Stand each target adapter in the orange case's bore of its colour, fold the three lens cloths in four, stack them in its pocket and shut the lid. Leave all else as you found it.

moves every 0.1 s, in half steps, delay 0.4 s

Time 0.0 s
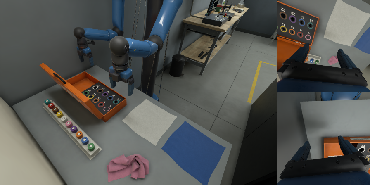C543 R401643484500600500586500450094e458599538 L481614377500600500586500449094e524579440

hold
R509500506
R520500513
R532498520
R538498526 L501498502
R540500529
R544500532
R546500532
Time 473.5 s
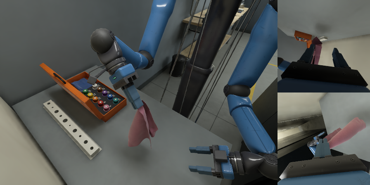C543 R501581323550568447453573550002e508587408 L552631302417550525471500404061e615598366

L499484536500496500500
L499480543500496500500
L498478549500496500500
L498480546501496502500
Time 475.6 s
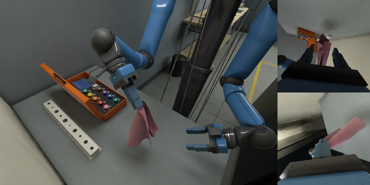C543 R501581323548568445455573551002e509588409 L551624318416550521477501403061e618599383

R503500505500526500500 L496494486511494498500
R503498505500526500500 L496494486511494498500
R502498503500526500500 L495496489509494499495
R503500505500526500500 L495496489509494499500
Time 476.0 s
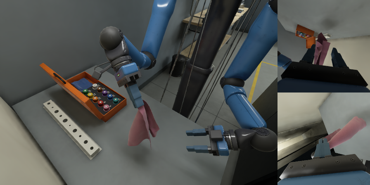C543 R502581323538568437465573559002e514591414 L551623315415549521481508402054e618599381

R502500506500528500500 L494496487509494499500
R502500506500528500500 L493496488509494499500
R502500506500526500500 L489496490509494499496
R502500506500526500500 L486496492509496499500
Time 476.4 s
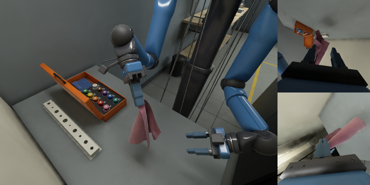C543 R502581324524568431477573565002e518593418 L550622312415548521485516402049e617599378

R503498505500526500500 L484494493509496499500
R502498503500526500500 L480494494509494499500
R504500502500528500500 L478496495509494499497
R504500502500528500500 L476496496507496500500
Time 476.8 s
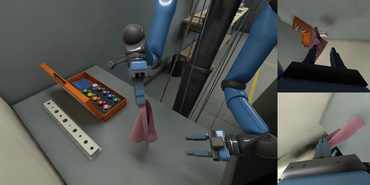C543 R503581326509568428491573568002e523595422 L547621310414547520490523403045e617599375

R504500502500526500500 L475496497507496500500
R504500502500526500500 L473494495509496499500
R504500502500528500500 L472494497509496499496
R504500502500526500500 L473494495506494498500
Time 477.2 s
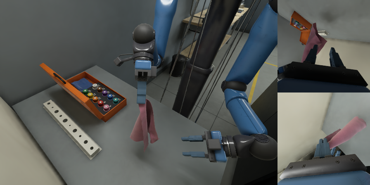C543 R503581326494568427506573568002e526596424 L543620309414547520493529405042e616599373

R505498504500526500500 L475496497506494498500
R505498504500526500500 L475494497507496500500
R507500503500526500500 L472494497507496500497
R506500501500526500500 L475496497507496500500
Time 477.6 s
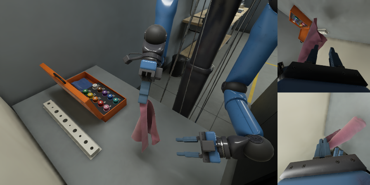C543 R504581327478568431521573565002e529596424 L536619308413546520497536407038e615599371

R504500502500524500500 L477496498507496500500
R505500504500520500500 L479496497506496498500
R505500504500518500500 L482496497506496498500
R502500503500514500500 L487496499
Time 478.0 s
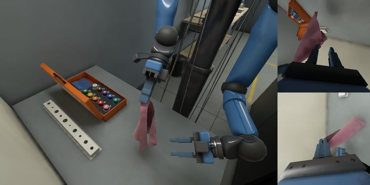C543 R505581328466568436532573560002e532596423 L531618307413545520500540408035e613598368

R501498502500510500500 L490498499503498501497
R501498502500508500500 L493498500503498501497
hold
hold
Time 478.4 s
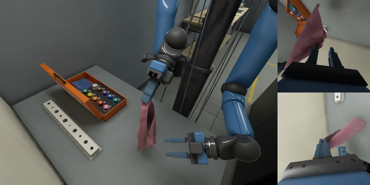C543 R506581328456568442541573555002e533595421 L526618306413545519503545411035e612598367

hold
R500500500
hold
L500500500
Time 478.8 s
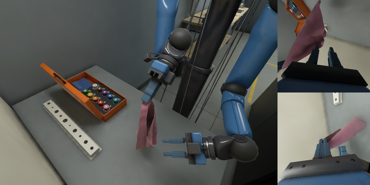C543 R506581328453568444543573553002e534595420 L525617306412544519504546411032e612598366

hold
hold
hold
hold
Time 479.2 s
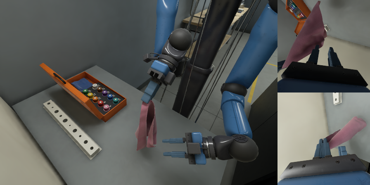C543 R506581328453568444543573553002e534595420 L525617306412544519504546411032e612598366

hold
hold
hold
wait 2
L497502502
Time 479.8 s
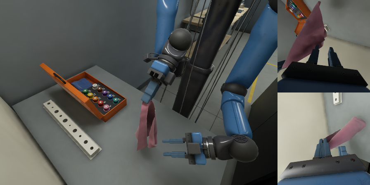C543 R506581328453568443543573553002e534595420 L525617306412544519504546411032e612598366

L495504503500500500497
L490506504
L485508507
L481512507
L481514507500500500495
L479514508
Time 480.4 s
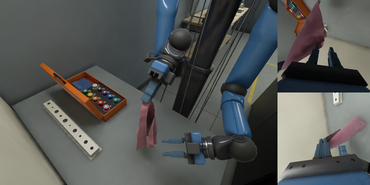C543 R506581328453568444543573553002e534595420 L524618307412544519504546411032e611598366

L479514508
L478512507
L477510505
L475512506
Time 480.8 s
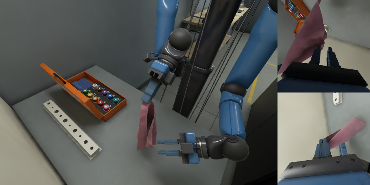C543 R506581328453568444543573553002e534595420 L520621308412544519503546411024e611598366

L477512505
L480510506
L482508505
L488506503
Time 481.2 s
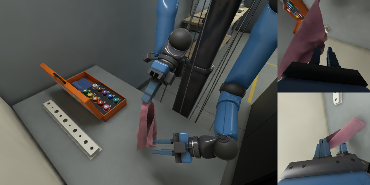C543 R506581328453568444543573553002e534595420 L515624310412544519504546411024e609598365

L494504502
hold
hold
L500498500500500500476
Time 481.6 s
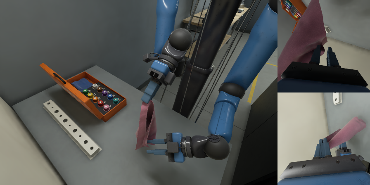C543 R506581328453568444543573553002e534595420 L510626311412544519504546411024e608597365

hold
hold
hold
hold
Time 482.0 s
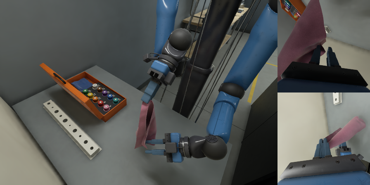C543 R506581328453568444543573553002e534595420 L510626311412544519504546411024e608597364

hold
hold
hold
hold
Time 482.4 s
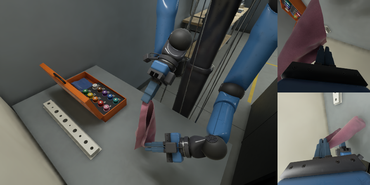C543 R506581328453568444543573553002e534595420 L510626311412544519504546411002e608597364

hold
hold
hold
hold
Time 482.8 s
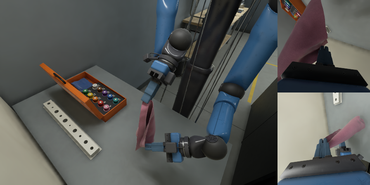C543 R506581328453568444543573553002e534595420 L510626311412544519504546411002e608597364

hold
hold
hold
hold
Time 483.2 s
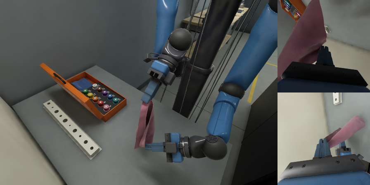C543 R506581328453568444543573553002e534595420 L510626311412544519504546411002e608597364

hold
hold
hold
hold
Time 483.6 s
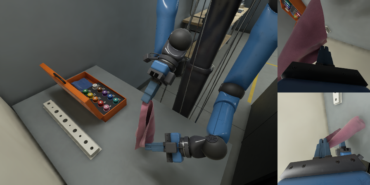C543 R506581328453568444543573553002e534595420 L510626311412544519504546411002e608597364

hold
hold
hold
L501500502499500498500
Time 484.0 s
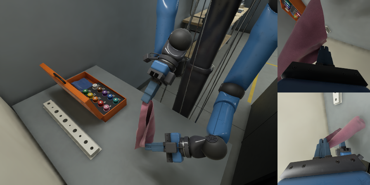C543 R506581328453568444543573553002e534595420 L510626311412544519504546411002e608597364

R500502500499502498500 L504498500496502498500
R501504502501502497500 L508496497495502496500
R501506502503500498500 L513494494491504494500
R503508501503500498500 L520494494486508490500
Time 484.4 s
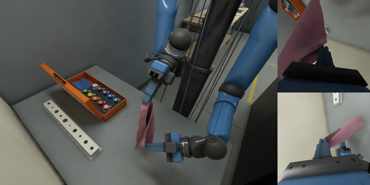C543 R506581328453568444543573553002e534595420 L510626311413545519504546411002e608597365

R503512501502500496500 L525492491481510488500
R504514502504500495500 L529492489480512487500
R504514502507500496500 L530490488479512485500
R503514501507500496500 L529490486479512485500
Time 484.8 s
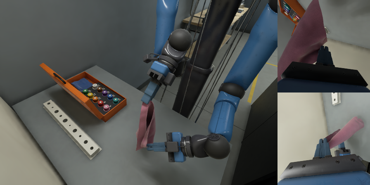C543 R506583328454570445545572554002e534595420 L513625310416550519503539408001e608597364

R503514501504500495500 L530490488479512485500
R503514501504500495500 L530490488479512485500
R504514502505500497500 L530490488479512485500
R504514502505500497500 L530490488479512485500
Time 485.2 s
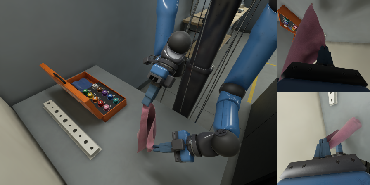C543 R507586329457573448547568557002e533595420 L520623307423562517497524403001e608597363

R506514501506500494500 L530490488478512488500
R503514501506500494500 L529490486478510488500
R503514501504500495500 L529488486479510485500
R504512500504500495500 L527486490479512485500
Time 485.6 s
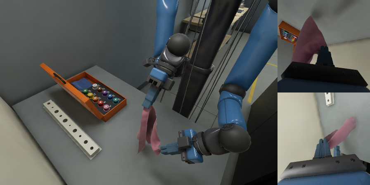C543 R508589329459576450549564559002e533595420 L526621304433573513490508401001e608597363

R504514500507502496500 L525486494479512485500
R504514500507500496500 L523486495479512485500
R506514501504500495500 L522484493479512485500
R506512501504500495500 L521482496479512485500
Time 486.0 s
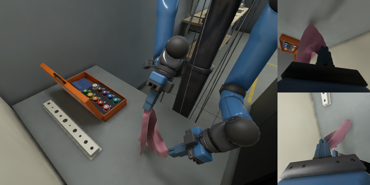C543 R509592329462580453551560561002e533595419 L533618301441581505482493402001e608597362

R503514501507500496500 L519480497479512485500
R503514501507500496500 L521480496479512485500
R504514500504500495500 L521480496479512485500
R504514500504500495500 L519482497477510486500
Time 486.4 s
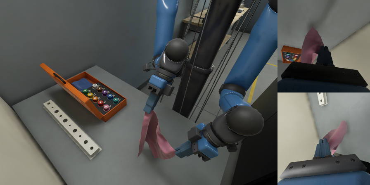C543 R510596329465583457553556563002e533595418 L538615300451587496471479406001e607597363

R504514500507500496500 L519480497477510486500
R504512500507500496500 L520480494480512487500
R504512500504500495500 L520480494480512487500
R504514500504500495500 L520480494479512485500
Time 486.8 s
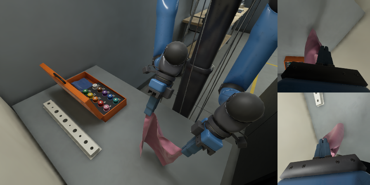C543 R510599329467586460555551566002e532594417 L542611299460590485460468414001e607597364

R503512501505500497500 L518482495480510487500
R503508501505500497500 L515484498484508489500
R503506501 L511488498489506493500
R502504499502500499500 L506492498492504495500
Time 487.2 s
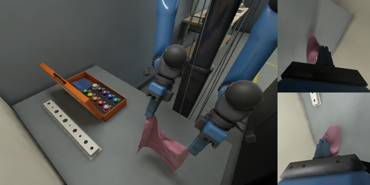C543 R511602329470588464557547568002e532594416 L547606298468591473449460424001e607598365

hold
hold
hold
hold
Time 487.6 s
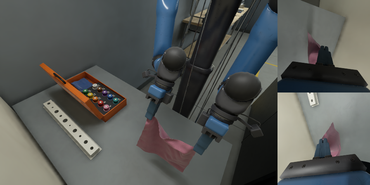C543 R512604329472590466558544569002e532594416 L549604298472590466443456431001e608598367

hold
hold
hold
hold
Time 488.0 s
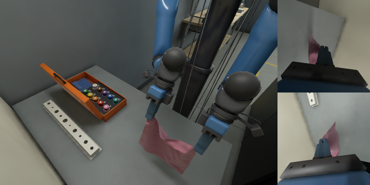C543 R512604328472590466558544569002e532594416 L549604297472590466443456431001e608598367

hold
hold
R499500503 L499500498
L501500497
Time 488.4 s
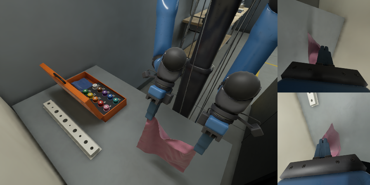C543 R512604328472590466558544569002e532594416 L549604297472590466443456431001e608598367

R497500502 L503498498
R493500504 L505498497
R493500507 L508500495
R493500507 L508500495
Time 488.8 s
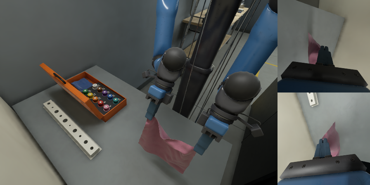C543 R512604329472590466558544569002e532594416 L549604297472590466443456431001e608598367

R493500507 L508500495
R493500507 L506500494
R494500506 L506500494
R496500505 L506498494
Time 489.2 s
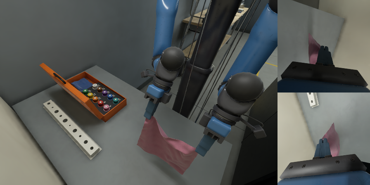C543 R510604330472590466558544569002e532594417 L551604296472590466443456431001e608598366

R496498505 L505498497
hold
hold
hold
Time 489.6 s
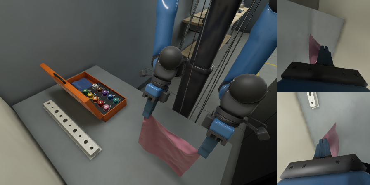C543 R509604331472590466558544569002e531594418 L552604295472590466443456431001e608598366

R500500500 L500500500
hold
hold
hold
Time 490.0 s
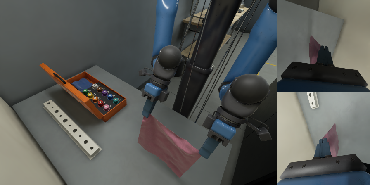C543 R509604331472590466558544569002e531594418 L553604295472590466443456431001e608598366

R502500503 L502500503
R504500507 L503500505500502500500
R506502513 L504500510
R510504520502502499500 L507502515502502499500
R514504526502504499500 L508502521502504499500
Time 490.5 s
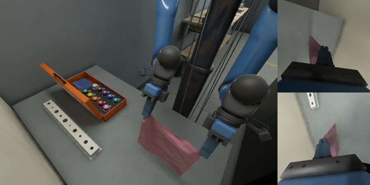C543 R509604331472590466558544569002e531595418 L553604295472590466443456431001e608598366

R516506530502504499500 L510504527500506500500
R519508533501504497500 L512506530502506499500
R522508538501506497500 L512504530502506499500
R520508539502506499500 L513504532
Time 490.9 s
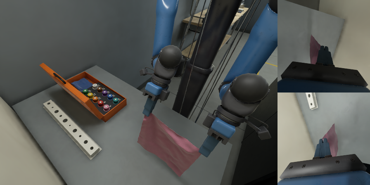C543 R510604335472590467558543569002e532596421 L554604297472590467441457431001e610598368

R520508539502506499500 L513504532502504499500
R522508538502506499500 L513506532502506499500
R522508538502506499500 L513506532502506499500
R522508538502504499500 L512506530502506499500
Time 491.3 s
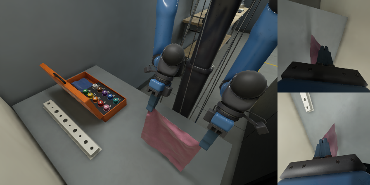C543 R515606342472591469562542566002e533597428 L556605303471590469438457434001e614599374

R519508538502504499500 L512506530501506497500
R519508538502506499500 L513506532501506497500
R522508538501506497500 L515504531500506500500
R521508537501506497500 L514504529500506500500
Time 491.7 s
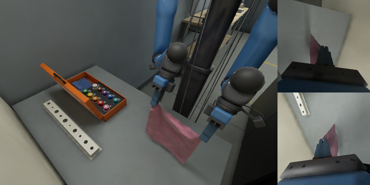C543 R519608351471591471564542564002e534598436 L559606311471591471436459436001e618599379

R520506535502504499500 L513504528502504499500
R519506533502504499500 L510504527502504499500
R516506530502504499500 L509504525502504499500
R513506525502504499500 L508504521502504499500
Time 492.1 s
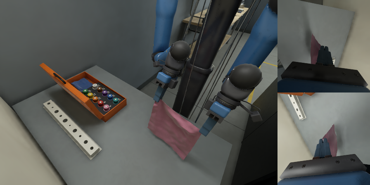C543 R524610359471591472567541562002e534599444 L562608317470591472432459439001e623598385

R511506521502504499500 L508504516500504500500
R510504520 L507502515500504500500
R509502518500502500500 L507502515
R507502515 L505502511
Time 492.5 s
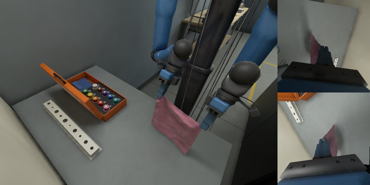C543 R528611366470592474570540560002e533599449 L564609323470592474430461440001e627598389

R506502510502502499500 L503502508500502500500
R503502505 L502502506
R502502503
R501500502
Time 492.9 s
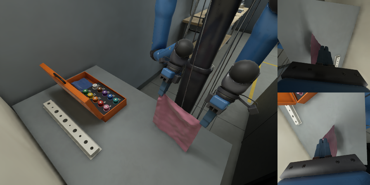C543 R530612371470592475571539559002e532599453 L566609326470592475429461442001e630597392

L500498500
hold
hold
hold
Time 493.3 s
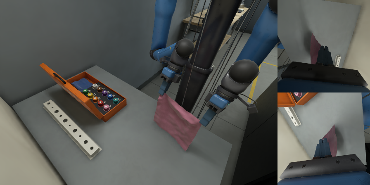C543 R531612372470592476571539558002e532599453 L566610327469592475428461442001e631597392

hold
hold
hold
hold
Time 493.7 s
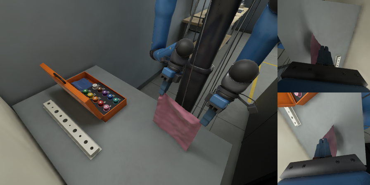C543 R530612372470592476571539558002e532599453 L566610327469592475428461442001e630597392

hold
hold
hold
hold
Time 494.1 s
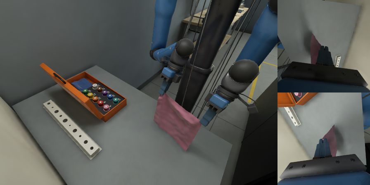C543 R530612372470592476571539558002e532599453 L566610327469592475428461442001e630597392

hold
hold
hold
hold
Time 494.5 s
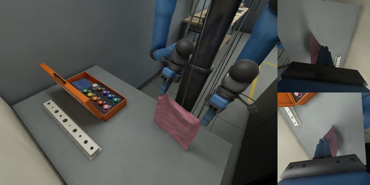C543 R530612372470592476571539558002e532599453 L566610327469592475428461442001e630597392

hold
R500500500
R499502498 L497502499
R496506498 L496508498502500499500
